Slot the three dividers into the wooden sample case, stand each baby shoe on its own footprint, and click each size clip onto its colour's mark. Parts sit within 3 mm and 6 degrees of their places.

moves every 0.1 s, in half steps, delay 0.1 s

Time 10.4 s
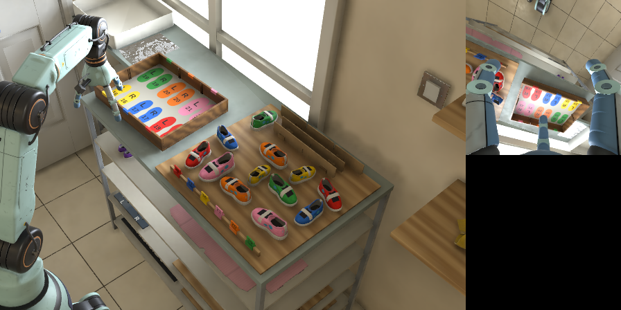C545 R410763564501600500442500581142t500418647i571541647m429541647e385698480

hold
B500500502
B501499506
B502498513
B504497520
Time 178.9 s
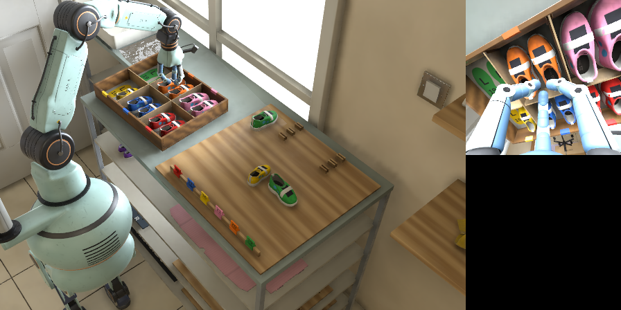C545 R452807649501600505481505402012t500486646i512507646m488507647e394711590

R588498461501504498500
R604502451
R610502447499504497500
R610500447499504497500
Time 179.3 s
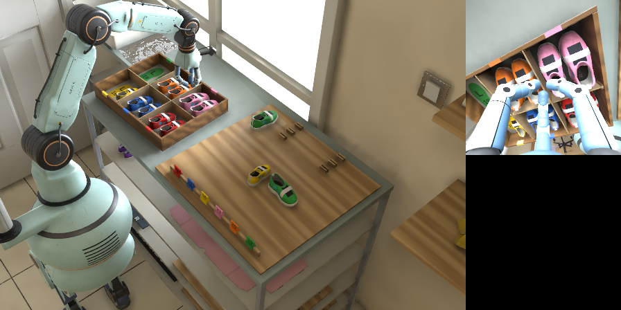C545 R470805640502600505479505402012t500486646i512507646m488507647e403714588

R610500447499504497500
R613500446499504497500
R612502448499504497500
R612502448502506496500
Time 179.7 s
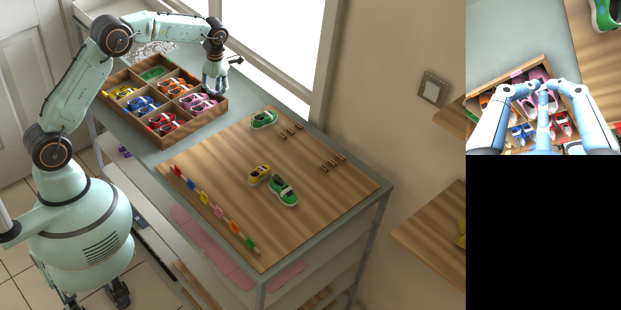C545 R495805628503600504476505403012t500486646i512507646m488507647e419721585

R604502451
R590500457499504497500
R569500469
R546502478
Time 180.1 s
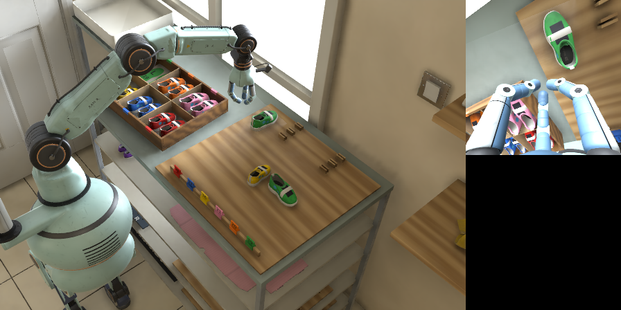C545 R517805617504600504473505404012t500486646i512507646m488507647e435734580

R527500486501502498500
R514500494
hold
hold
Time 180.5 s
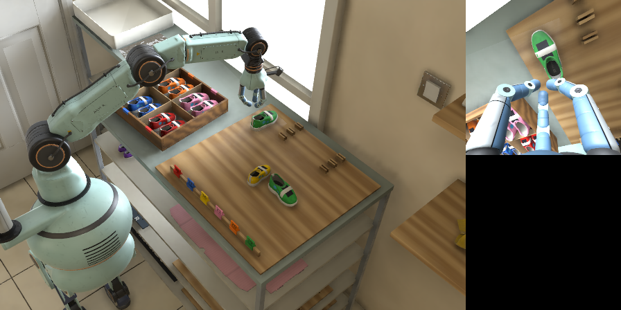C545 R524805614505600504472506404012t500486646i512507646m488507647e441741578

hold
hold
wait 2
R506508501
R513518502
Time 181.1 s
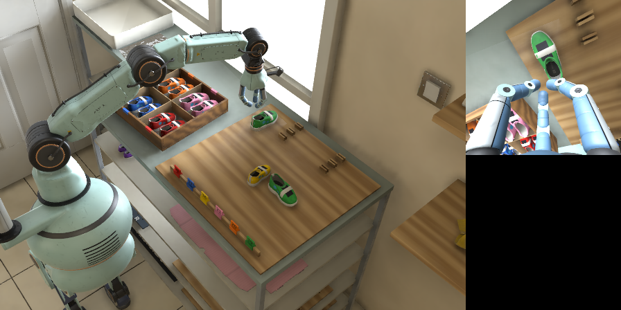C545 R524805614505600504472506404012t500486646i512507646m488507647e441741578

R514534503
R510544503
R506542501
R503538499
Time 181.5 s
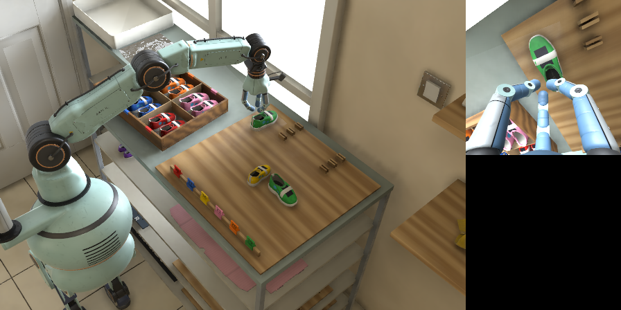C545 R527812614505600504472506404012t500486646i512507646m488507647e443746579

R500530500
R499520502
hold
R500502500
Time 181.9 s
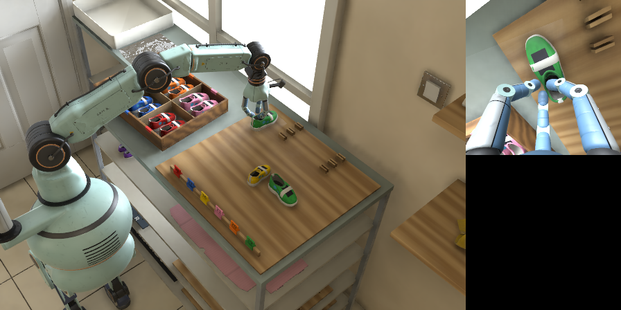C545 R527818614505600504472506404012t500486646i512507646m488507647e444748579

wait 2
Rt500504500i496497500m505498500
hold
Rt500504500m505498500
Rt500500501i500500499m505497499
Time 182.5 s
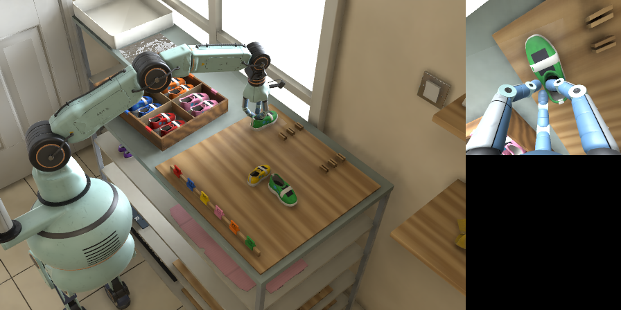C545 R527819614505600504472506404008t500488646i511506647m490506647e444748579

Rt500499500i500500499m506497499
Rt500502499i495497498m504498498
Rt500506497i490495496m508496495
Rt500510495i486492492m511494492
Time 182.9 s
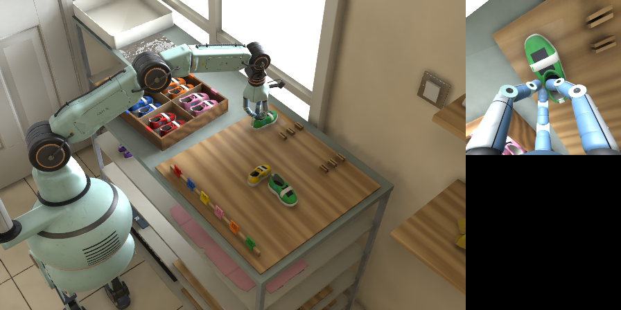C545 R527819614505600504472506404005t500489647i512506647m493503647e444748579

R500494500i486492492m512494492
R500484500
R500464500
R500446500498498499500
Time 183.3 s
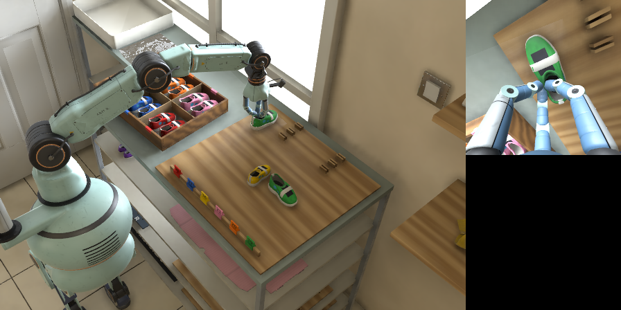C545 R527817614505600504472506404002t500491646i509505647m494502646e444747579

R500442500
R500454500500500500500
R501472498
hold
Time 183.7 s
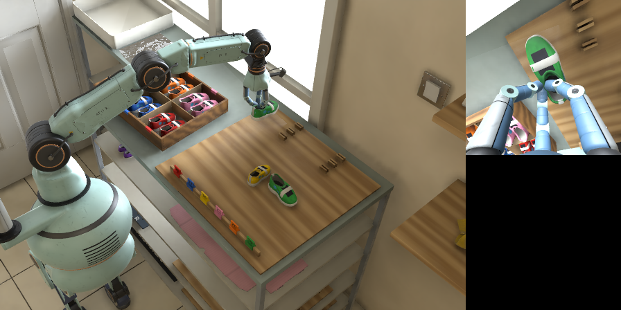C545 R527807614506600504472505404002t500491646i509505647m494502646e443746578

hold
hold
hold
R485488508
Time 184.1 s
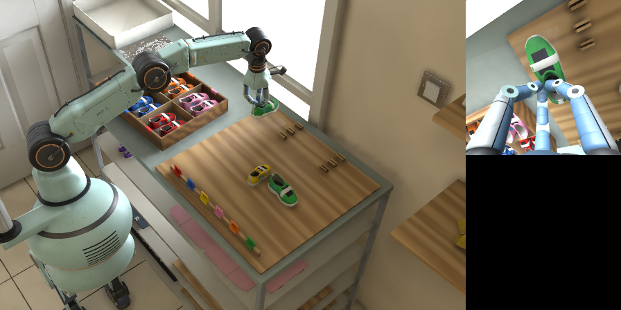C545 R527805614506600504472505404002t500491646i509505647m494502646e444746578

R468478520
R443482535500498500500
R422494546
R403498557500498500500
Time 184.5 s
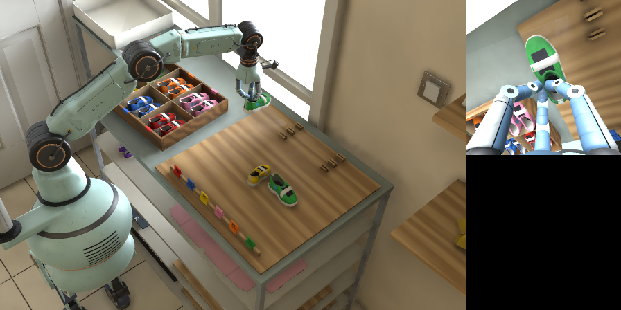C545 R518802620505600504473505404001t500491646i509505647m494502646e438738580

R394498562502498501500
R388498566502498501500
R386498565502496501500
R385498567
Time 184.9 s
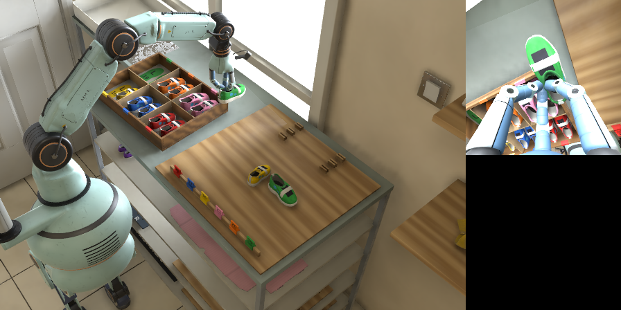C545 R495802634506600505475506403001t500491646i509505647m494502646e420724586

R387498567500498500500
R388500566500498500500
R389500564502496501500
R388498566
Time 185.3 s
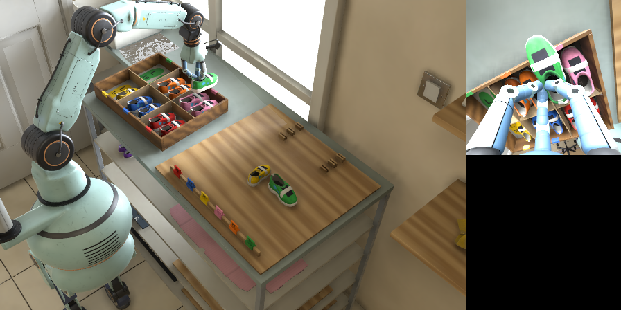C545 R470802649506600506477507403001t500491646i509505646m494502645e404716591

R388498566501498503500
R388500566501496503500
R391500565
R403500557502498501500
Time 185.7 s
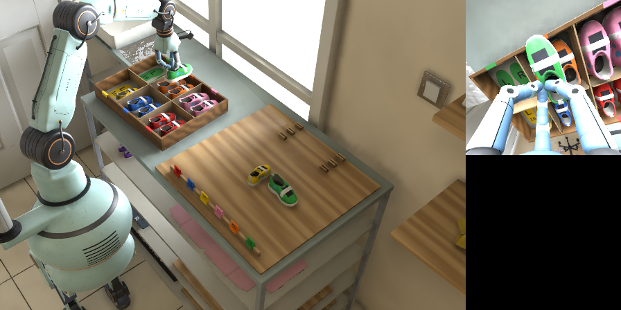C545 R446802663505600507479508402001t500491646i509505646m494502645e392713594

R422502546
R444506533
R463512522500498500500
R480510513
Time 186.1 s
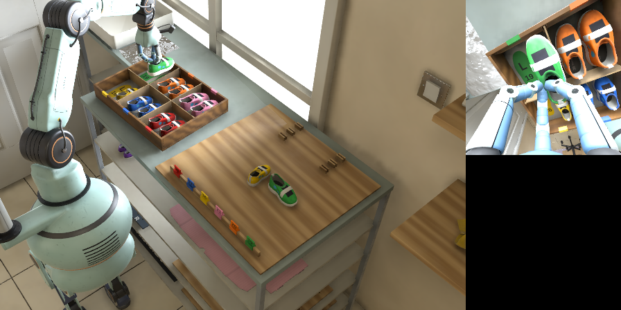C545 R430803673506600507480508402001t500491646i509505646m494502645e384713597

R491506505
R497502501501500503500
hold
hold
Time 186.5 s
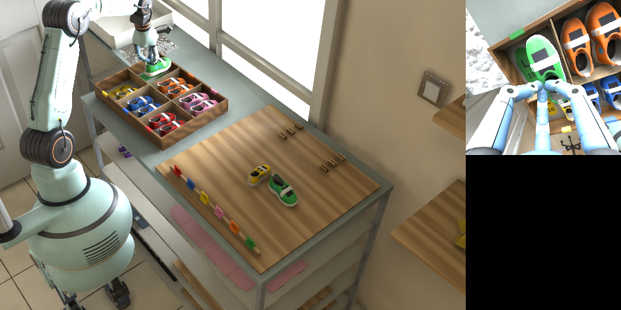C545 R428804674505600508481508402001t500491646i509505646m494502645e383714598

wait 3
R502506501501500498500
R502516501502500496500
R500534500
R500550500501500498500
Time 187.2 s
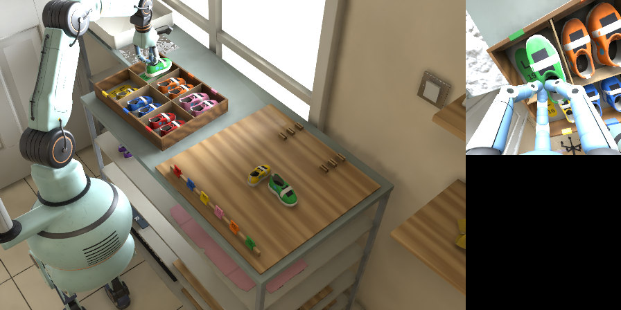C545 R428805674506600508481509402001t500491646i509505646m494502645e383714598

R500552500
R500544500
R498532499
R498518499
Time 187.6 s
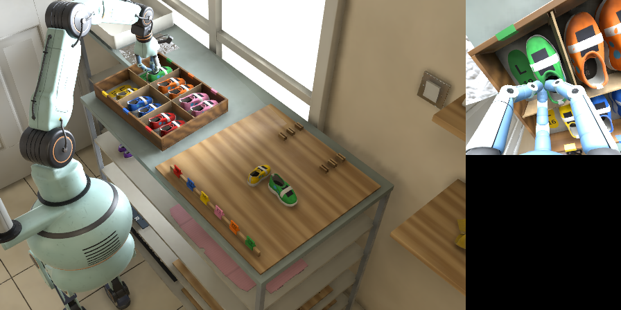C545 R428816674506599508481509402001t500491646i509505646m494502645e384717601

R500508500
hold
hold
R500500500
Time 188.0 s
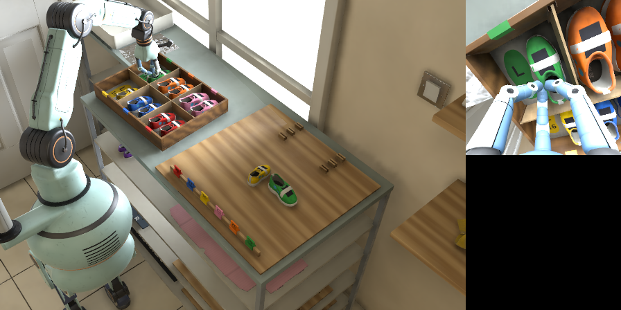C545 R428819674506599509481510402001t500491646i509505646m494502645e384718602

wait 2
Rt500504498i493496497m506498497
Rt500501500i499500500m501500500
Rt500498500i502501500m498501500
Rt500497500i502501500m497501500
Ri502501499
hold
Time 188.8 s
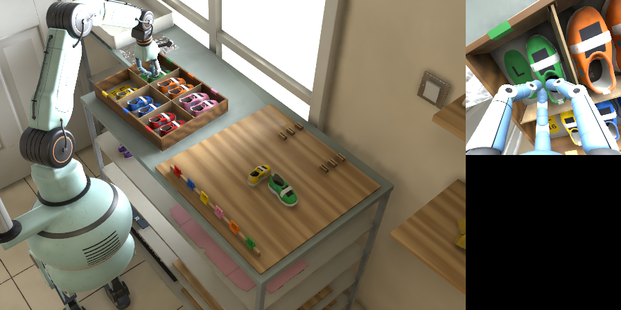C545 R428819674506599509481510402007t500488646i512507647m491502646e384718602

hold
Rm498503500
R500494500t500499500m498503500
R500482500
R500466500m498502501
R500450500t500499501
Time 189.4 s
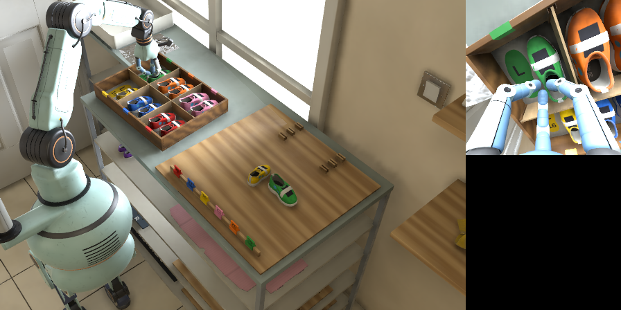C545 R428817674506599509481510402010t500487646i512507646m489505646e384717601

R505448494
R516454481500504500500
R529466463499506502500m500501500
R543486443499510502500
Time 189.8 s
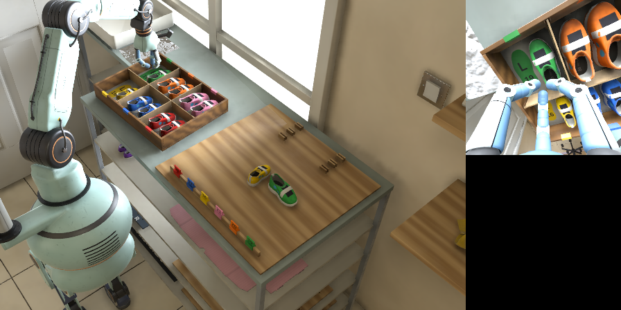C545 R429808673507599509480510402012t500486647i512507646m488506647e383713597

R559498424499512502500
R571500410498514504500
R576500403498516504500
R577500402499516502500
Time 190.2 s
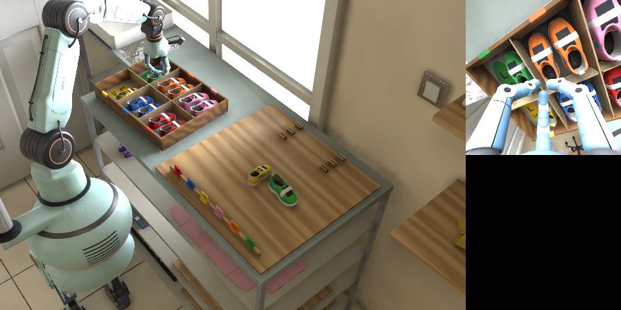C545 R442804656505600508471509405012t500486647i512507646m488507647e387709590

R575500401499516502500
R574500403497516501500
R577500402497516501500
R577500402496516503500
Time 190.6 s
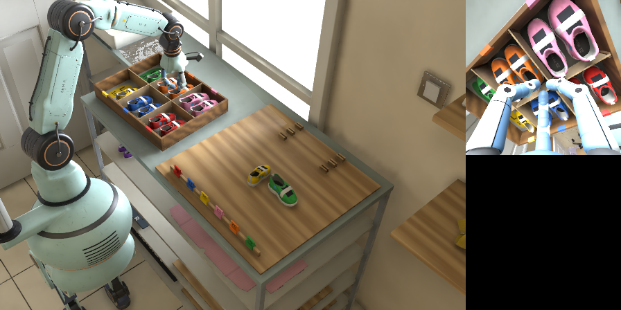C545 R458805634504600507459508409012t500486647i512507646m488507647e393706582

R576500403496516503500
R576500403497516501500
R576500403497516501500
R577500402497518501500
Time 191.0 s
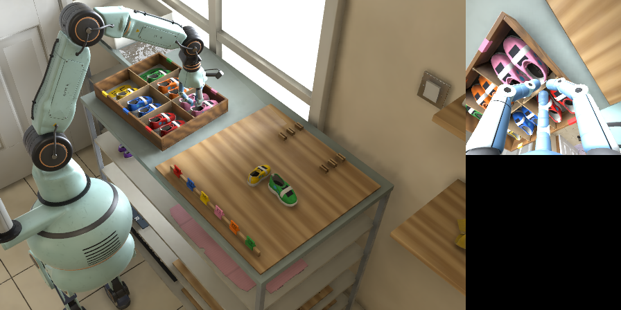C545 R475804613503600506448506415012t500486647i512507646m488507647e401706576

R577502402497516501500
R576500403497516501500
R577500402497516501500
R574502403497516501500
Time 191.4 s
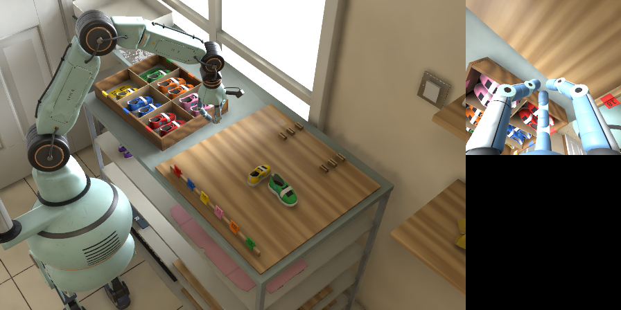C545 R491804591502600504438505422012t500486647i512507646m488507647e413708569

R574502403497516501500
R577500402497516501500
R577500402497516501500
R576500403498516499500
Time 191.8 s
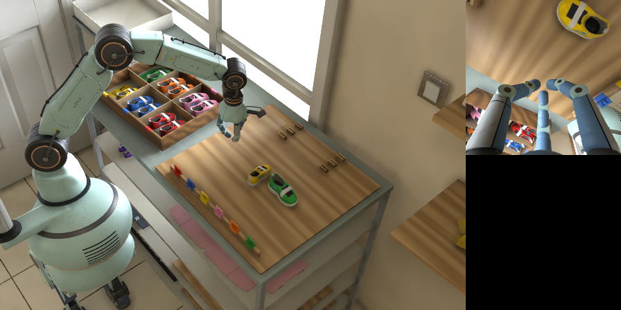C545 R508804569501600503429503430012t500486647i512507646m488507647e425714560

R576500403498516499500
R577502402497516501500
R571502408497516501500
R560502422498514499500
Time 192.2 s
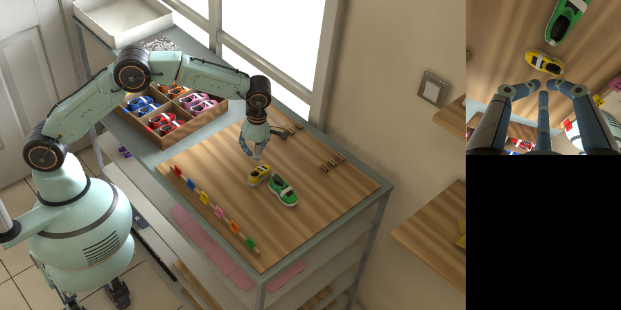C545 R524804547500600502421501439012t500486647i512507646m488507647e439725548

R546500442498510499500
R533500460498506499500
R520502477498504499500
R510500489
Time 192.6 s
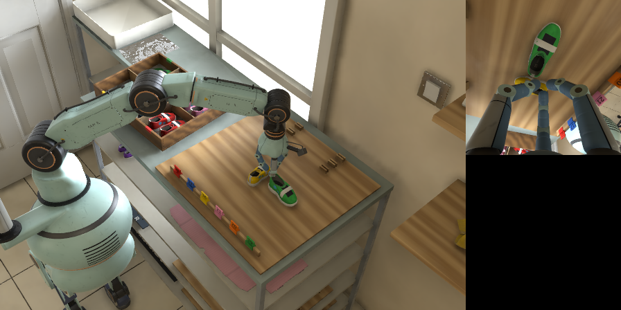C545 R535804533500600501416500446012t500486647i512507646m488507647e448737540

R504500495
R501500498
hold
hold
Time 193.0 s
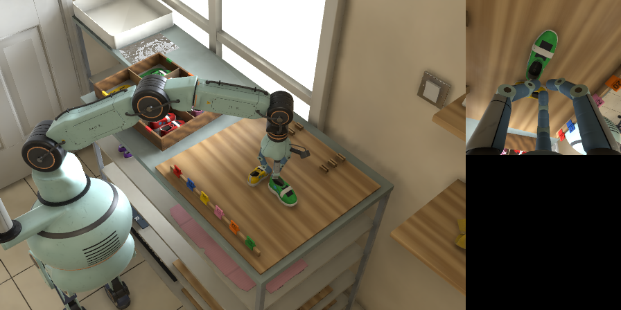C545 R536805532500600500416500447012t500486647i512507646m488507647e450739539

hold
hold
R504510497
R507520495
R508534493
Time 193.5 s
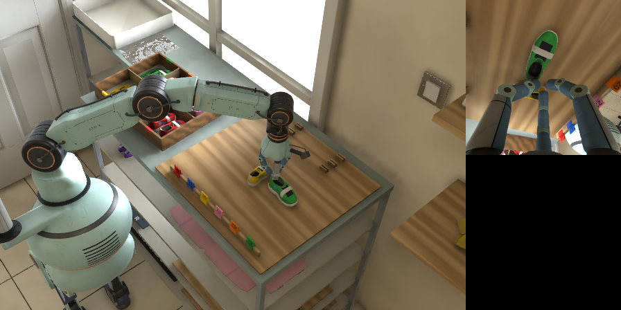C545 R536806531500600500416500446012t500486647i512507646m488507647e450739539

R505546494
R502548496
R500540500
R499528502
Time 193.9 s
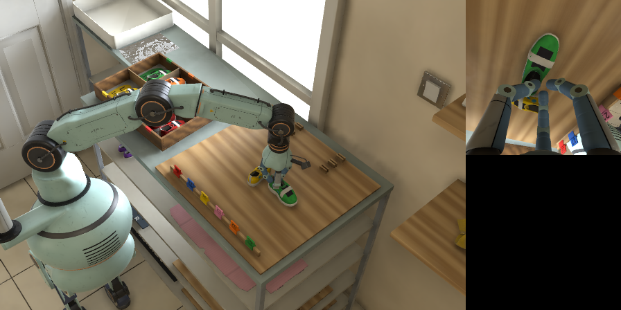C545 R537815530500600500416500446012t500486647i512507646m488507647e452743538

R500518500
hold
R500502500
hold
